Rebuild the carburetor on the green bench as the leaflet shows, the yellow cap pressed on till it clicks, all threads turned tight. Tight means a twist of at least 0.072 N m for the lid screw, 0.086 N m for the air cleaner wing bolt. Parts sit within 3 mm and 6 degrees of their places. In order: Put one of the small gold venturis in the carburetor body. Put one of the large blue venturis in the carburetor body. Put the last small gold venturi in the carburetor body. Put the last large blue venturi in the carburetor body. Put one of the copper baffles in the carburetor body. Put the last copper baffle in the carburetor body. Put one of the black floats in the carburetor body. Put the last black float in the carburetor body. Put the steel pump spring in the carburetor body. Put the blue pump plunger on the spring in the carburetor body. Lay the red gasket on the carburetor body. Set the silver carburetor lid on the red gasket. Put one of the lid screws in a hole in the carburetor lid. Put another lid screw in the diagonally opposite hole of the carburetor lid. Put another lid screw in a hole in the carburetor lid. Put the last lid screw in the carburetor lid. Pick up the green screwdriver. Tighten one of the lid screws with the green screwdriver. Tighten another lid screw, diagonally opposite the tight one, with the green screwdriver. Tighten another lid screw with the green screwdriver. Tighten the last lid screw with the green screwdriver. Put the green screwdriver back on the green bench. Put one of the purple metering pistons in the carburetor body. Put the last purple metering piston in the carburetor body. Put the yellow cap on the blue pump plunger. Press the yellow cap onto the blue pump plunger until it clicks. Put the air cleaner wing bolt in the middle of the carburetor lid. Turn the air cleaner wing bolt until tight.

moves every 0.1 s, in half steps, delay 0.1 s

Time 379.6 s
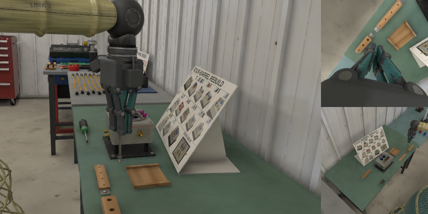C515 R480555424500600499563500577003e382499359

R495466624503432501500e555482546
R494468626503432501500e558484551
R494472626500430500500e557484554
R494474626500430500500e561488561
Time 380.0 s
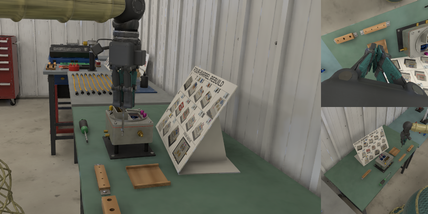C515 R479548451500600500516500599003e394495370

R493478625501432502500e561492563
R493482625503432501500e558490567
R494488626503432501500e559494572
R493496625500434500500e559500576
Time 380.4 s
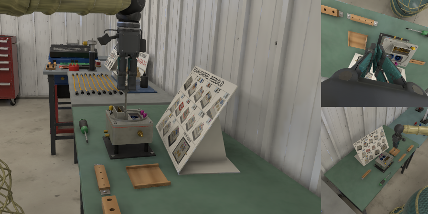C515 R477543478500600500464500593003e407493385

R494514619500446500500e557508575
R494530603502462499500e549516566
R496542566502480499500e532522539
R498544527502492499500e516524514
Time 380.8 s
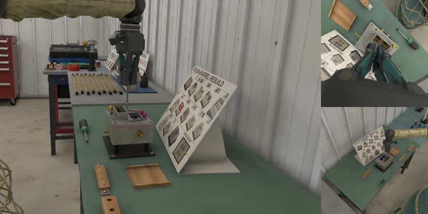C515 R476547502500600499433501574003e418496399

R499530506
hold
hold
hold
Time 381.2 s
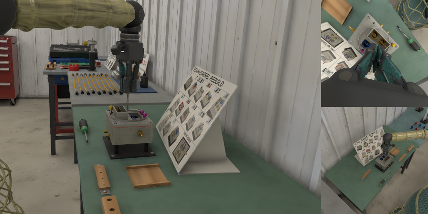C515 R476553504500600500432500573003e418498399

R503502501
R503504501
R502508499
R499512498
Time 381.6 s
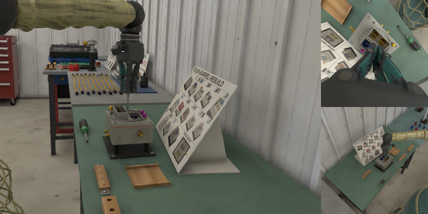C515 R476553504500600500432500573003e418498399

hold
hold
hold
hold
R499500503
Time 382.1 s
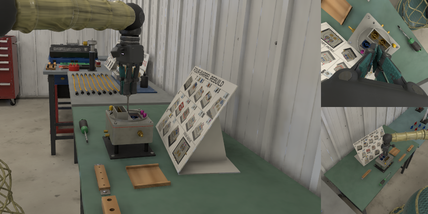C515 R476555504500600500432500573003e418499399

hold
R499500503
R499500503
hold
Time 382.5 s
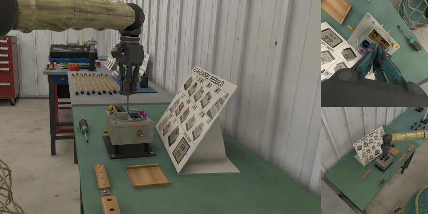C515 R476555504500600500432500573003e419499400

hold
R500504500
R500510500
R500512500
R501510502
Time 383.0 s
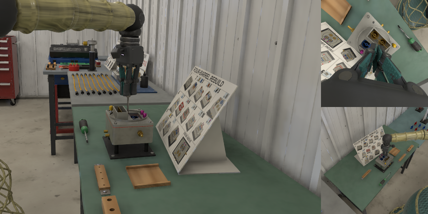C515 R476556504500600500432500573003e419499399

R499506503
hold
R499500503
hold
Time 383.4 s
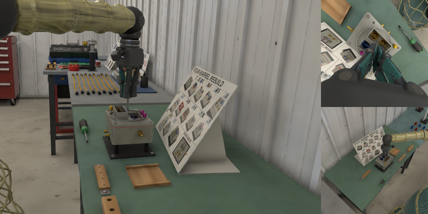C515 R476557504500600500432500573003e419499399

R499500503500508500500
R499500503500544500500e500500500
R499500503500582500500
R499500503500600500500e497482502
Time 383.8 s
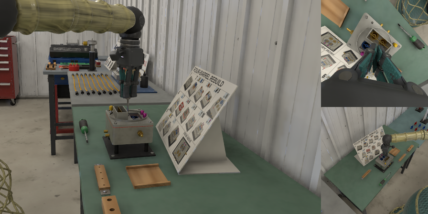C515 R476557504500600500450500587003e418498400

R499500503500604500500
R499500503500604500500e496478505
R498500504500604500500e496478505
R499500506500606500500e496478505
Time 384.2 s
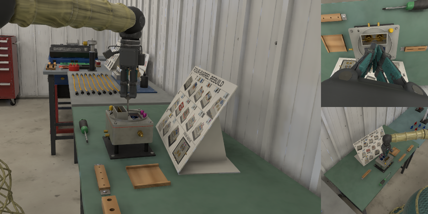C515 R476557503500600500525500597003e417493400

R499500506499606498500e497476507
R499500506499604498500
R499500506499604498500e495474508
R499500506499606498500
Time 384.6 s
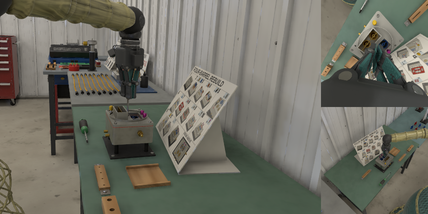C515 R476557503500600500586500551003e416488401

R499500506500606500500e495470510
R499500506500604500500e495472510
R500500504500604500500e494470513
R501500506499604498500e495470515
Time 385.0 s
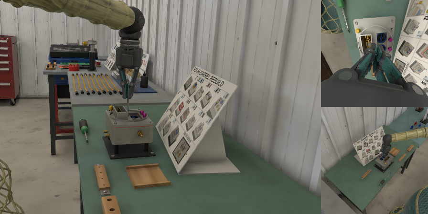C515 R476557503500600500597500475003e415481403

R501502506499604498500
R501502506500606500500e493462519
R501502506500606500500e492466517
R502502503500604500500e493466519
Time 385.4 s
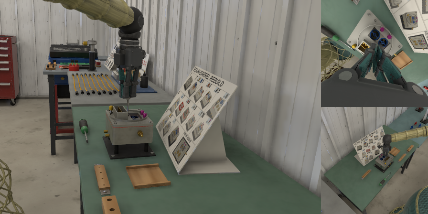C515 R476557503500600500551500414003e413474406

R502502503500606500500e492462521
R502502503498608501500e492460524
R502502503498610501500e489458528
R501502502499610498500e486456527
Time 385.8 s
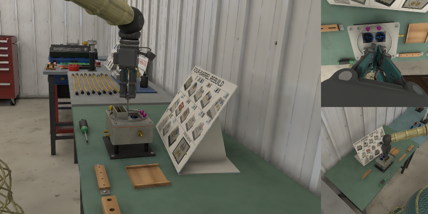C515 R476557504500600500475500403003e410465410

R501502502499610498500e486454530
R503502501499610498500e485454533
R501502502497610499500e484450538
R502502499497612499500e483448544
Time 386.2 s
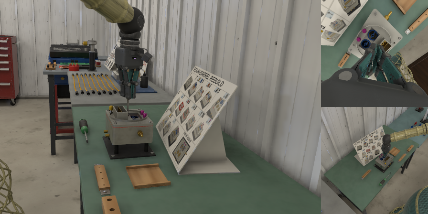C515 R476557504500600501412500453003e407455417

R502502499497608499500e482450547
R500502500497570499500
R500502500497526499500
hold
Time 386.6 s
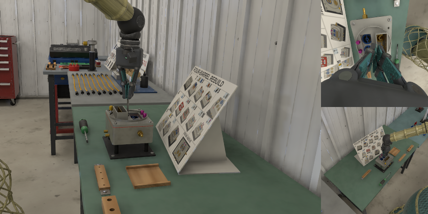C515 R476557504500600501401500514003e404448423

hold
R500502500498500501530
hold
hold
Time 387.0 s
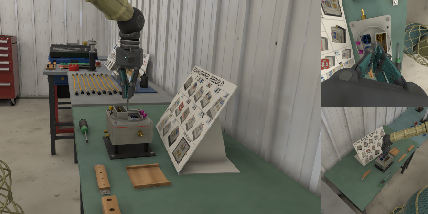C515 R476557504500600501401500515009e404448423

hold
hold
hold
R501500502500480500500e505510490
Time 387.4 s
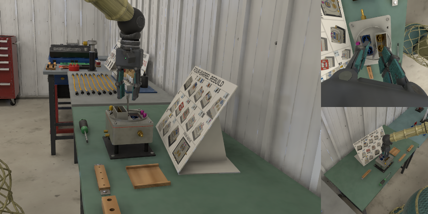C515 R476557504500600500401500515036e404448424

R499500503500438500500e514530473
R500500500500408500500
R500500500500398500500e516546462
R499500503500396500500
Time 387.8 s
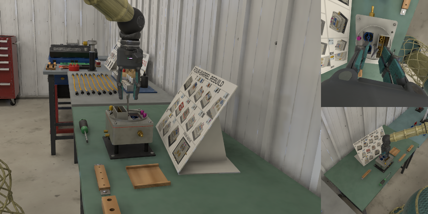C515 R476557504500600500406500466036e407456417

R498500501501396502500e517548466
R500498500501396502500
R500500500501396502500e514546473
R500500500500396500500e515546474
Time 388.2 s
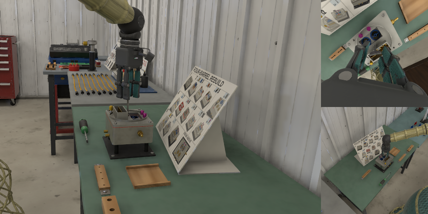C515 R476557504500600500458500409036e411465410

R500502500500396500500
R500500500501396502500e512540481
R499500503501396502500
R500500500500396500500e509538485
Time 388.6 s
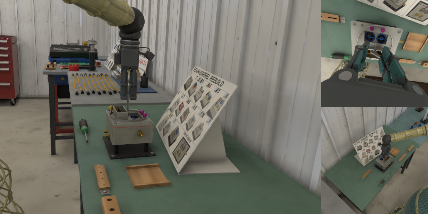C515 R476557504500600500534500406036e413474406

R500500500500396500500
R500500500501396502500e510538486
R499498503501396502500
R501502502500416500464e506526491
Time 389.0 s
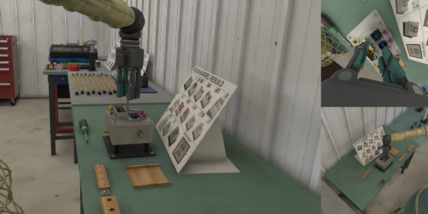C515 R476557504499600500591501458036e415481403

R500500500500456500500
hold
hold
hold
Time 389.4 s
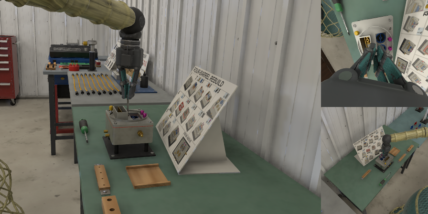C515 R476557504499600500599501486003e415483403

hold
R500500500500522500500
R500500500499562498500e496484505
R498500501499594498500
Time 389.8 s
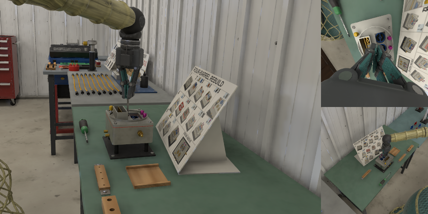C515 R476557504500600500594500465003e415482403

R498500501500606500500e493468511
R498500501500606500500e491468513
R498500501500606500500e491466515
R497500502497608499500e491462520
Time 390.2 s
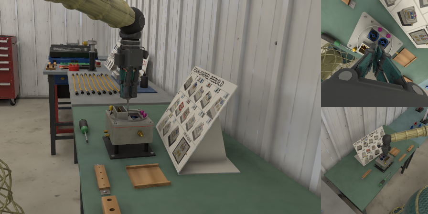C515 R477557504500600500540500408003e413474406

R497500502497608499500
R498502504500606500500e489458521
R496502505500606500500e489462521
R496502505500606500500e488460526
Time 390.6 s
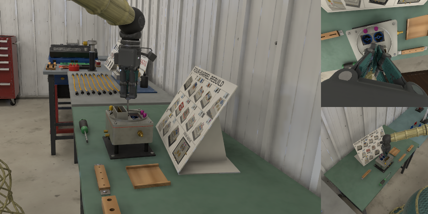C515 R477557504500600500462500408003e411465410

R496502505499608498500e486456530
R497502507499612498500
R497502507500612500500e485450540
R499502506498612501500e486454542
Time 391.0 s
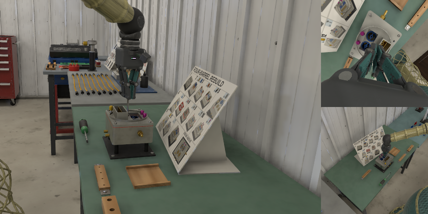C515 R476557503500600500406500466003e407455417

R499502506498612501500e485452547
R500502507497606499500e482450551
R500502507499570498500
hold
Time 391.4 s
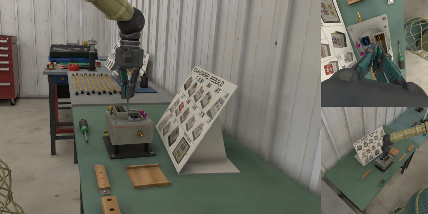C515 R476557503500600500407500536003e403446425

R501502506500504500500
hold
R501502506500498500530
hold
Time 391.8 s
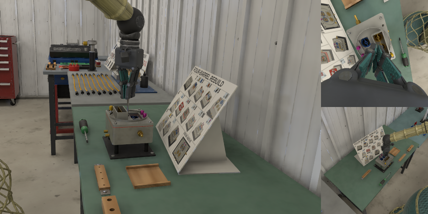C515 R476557504500600500407500538004e403446426

hold
R500500500500500500500
R499500498500496500500
R499500498500460500500e508520479
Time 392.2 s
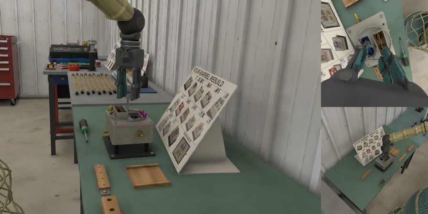C515 R476557504500600500407500537036e404446426

R498500501500420500500e515538460
R499500498501400502500
R499500498501396502500e517548459
R500500500500396500500e518550461
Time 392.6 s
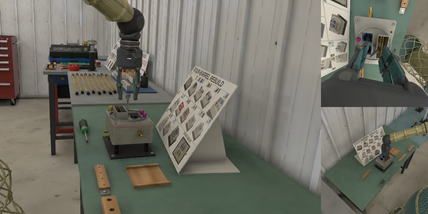C515 R476557504500600500405500470036e407455417

R501500502500396500500e517548466
R501500502501396502500
R499500503501396502500e515544474
R499500503500396500500e514544473
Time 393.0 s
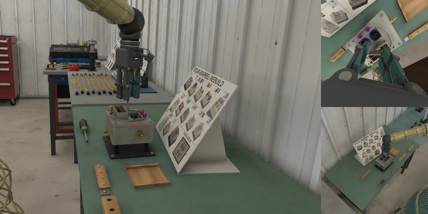C515 R476557504500600500454500411036e410464411

R500500500500396500500e513542475
R500500500501396502500
R498500501501396502500e510540482
R498500501500396500500
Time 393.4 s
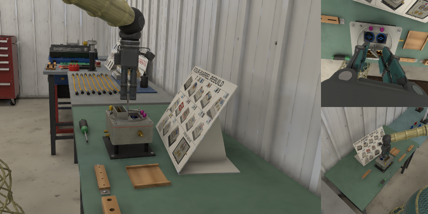C515 R476557504500600500530500405036e413473406

R500500500500396500500e509538485
R501498502500396500500
R501502502501400502464e510538486
R500500500500436500500
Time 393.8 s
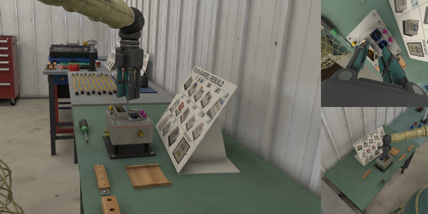C515 R476557504500600500588500453033e415481403

R500500500500476500500
hold
hold
hold
R498500501500506500500
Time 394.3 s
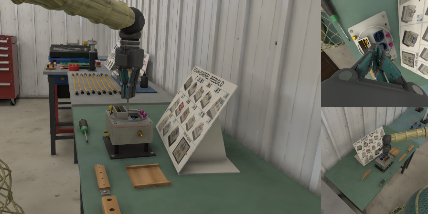C515 R476558504500600500593500463003e415482403

R498500501500540500500
R498500501500580500500e494476509
R498500501500600500500e493472511
R498500501500606500500e492468514
